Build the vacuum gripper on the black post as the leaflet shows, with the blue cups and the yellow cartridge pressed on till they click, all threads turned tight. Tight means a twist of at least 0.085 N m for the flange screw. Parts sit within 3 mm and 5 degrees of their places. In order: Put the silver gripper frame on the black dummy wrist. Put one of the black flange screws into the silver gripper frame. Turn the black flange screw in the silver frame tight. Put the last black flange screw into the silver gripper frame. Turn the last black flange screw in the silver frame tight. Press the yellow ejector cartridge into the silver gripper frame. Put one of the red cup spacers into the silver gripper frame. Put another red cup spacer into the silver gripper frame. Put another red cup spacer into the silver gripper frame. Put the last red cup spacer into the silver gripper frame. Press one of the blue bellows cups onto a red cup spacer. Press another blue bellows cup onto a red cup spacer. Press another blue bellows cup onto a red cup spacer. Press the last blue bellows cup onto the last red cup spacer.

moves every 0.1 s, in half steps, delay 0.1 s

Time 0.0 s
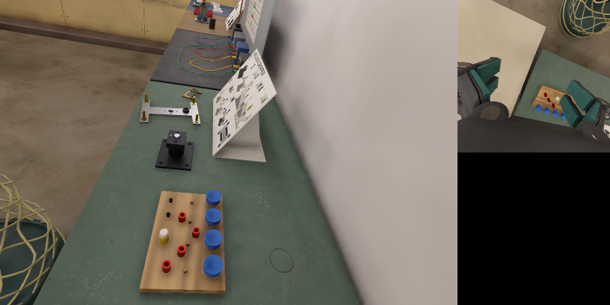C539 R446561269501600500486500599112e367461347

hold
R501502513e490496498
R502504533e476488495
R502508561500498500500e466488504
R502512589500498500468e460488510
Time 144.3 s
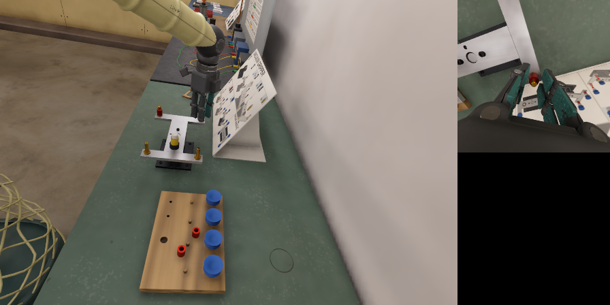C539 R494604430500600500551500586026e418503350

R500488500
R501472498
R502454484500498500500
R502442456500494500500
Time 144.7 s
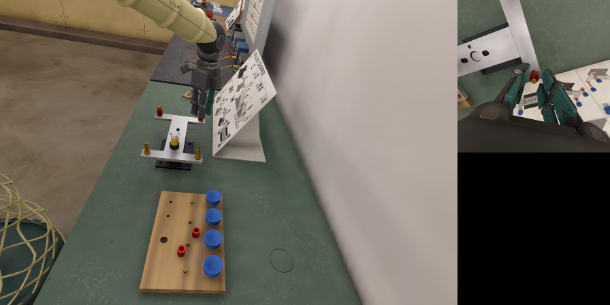C539 R494602430500600500551500586026e417501349

R503446426500494500500e490462432
R503462403500494500500
R505482393500494500500
R503492390500494500500
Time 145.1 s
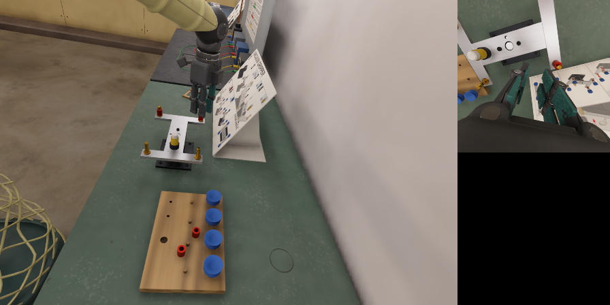C539 R494591412501600500547500588026e414494337

R502498389499496502500e495480412
R503502386499496502500e498486411
R504508388499496502500e494490416
R504512390500494500500e492492420
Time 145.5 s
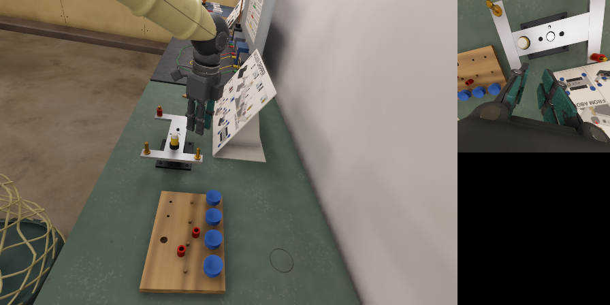C539 R495591388500600501544500590026e412488317

R503514392e491496422
R503516390497496501500e491498422
R504520388497496501500e491502424
R504522390500496500500e491504424
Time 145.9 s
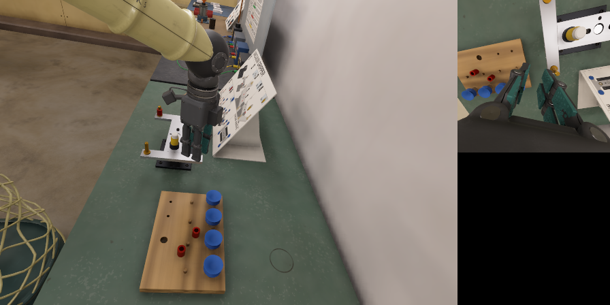C539 R495594364500600500541500591026e410487300

R503526392500496500500e490508425
R503526392498494499500e491510428
R502532394497494501500e490514430
R503534396500496500500e492518433
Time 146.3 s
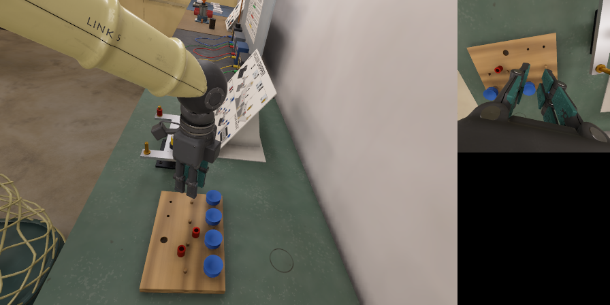C539 R496600341500600500537500593026e408489283

R501538402500496500500e492520437
R501538415498494499500e495520447
R500538438498494499500
R500532466
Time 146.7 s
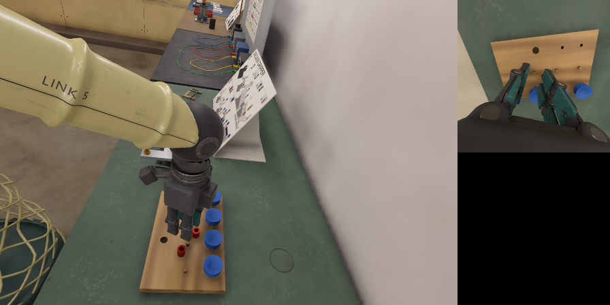C539 R496609321500600500533499594026e406493269

R501520485499498502500
R500508496
hold
hold
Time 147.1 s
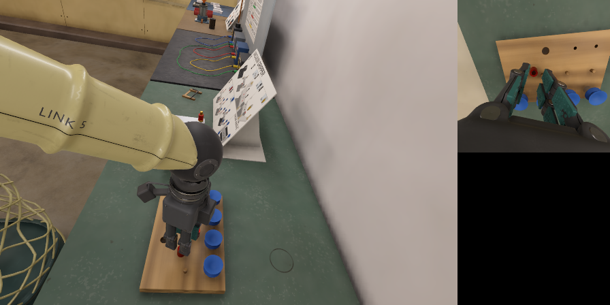C539 R496612317499600500532500595026e407496266

hold
hold
R499514502499500497500
R499528502
R499538502
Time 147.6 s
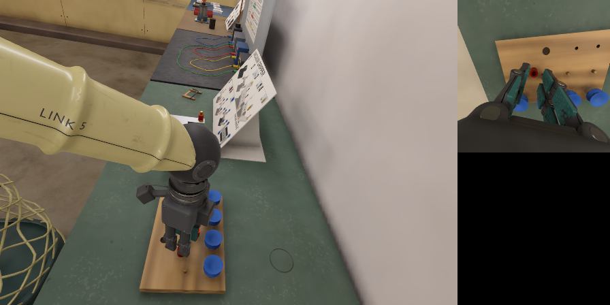C539 R496614318500600500532500595026e407496266

R501536503
R500528500
R500516500
hold
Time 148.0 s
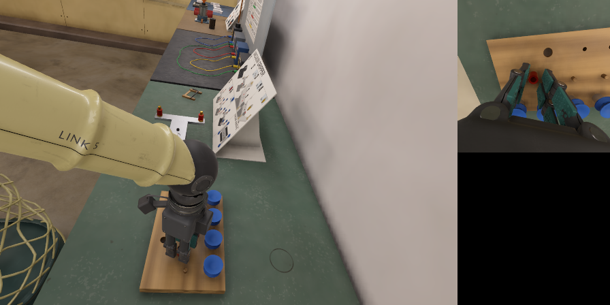C539 R496621318500600500532500595026e410498268

R499500502
R499500502500500500474
hold
hold
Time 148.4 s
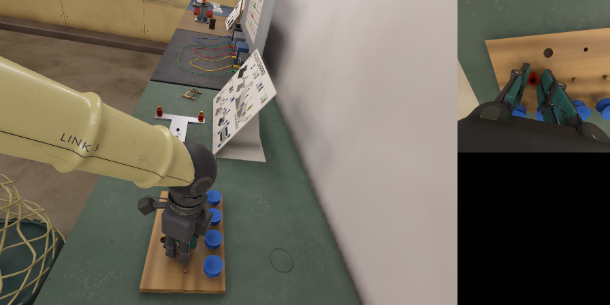C539 R496622318500600500532500595018e410498268

hold
hold
hold
R495480507e493494495
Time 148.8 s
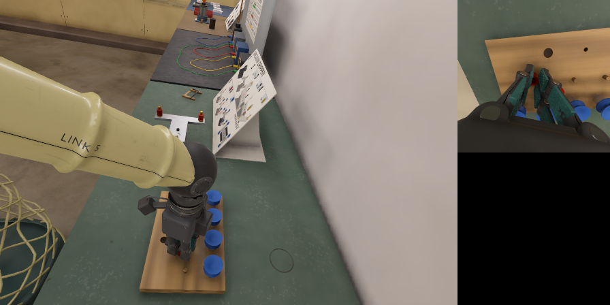C539 R496622318500600500532500595013e410498268

R489460517e484482498
R475444542e477468515
R462438567e476458529
R453442583e477456538
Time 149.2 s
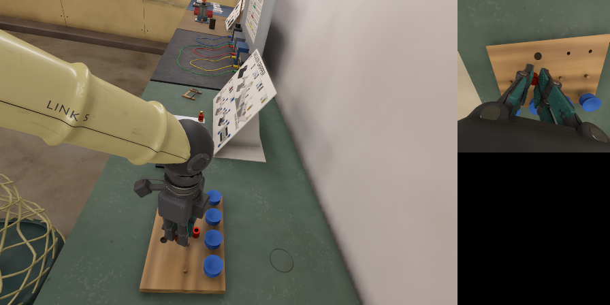C539 R493613324501600500532500595013e407495269

R451448588e477458543
R449456590e478462545
R447458593e480464546
R447462593e481468549
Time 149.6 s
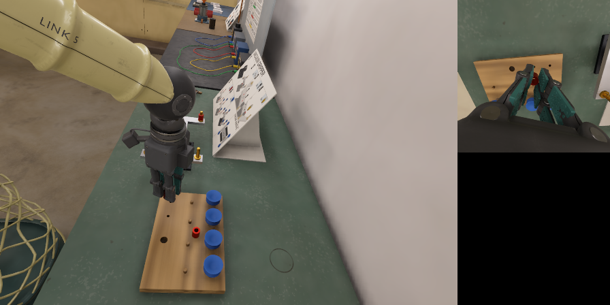C539 R482603343501600499532500595013e402485278

R447464595e483470551
R447468595e484472552
R447472593e484474552
R449482588e486480553
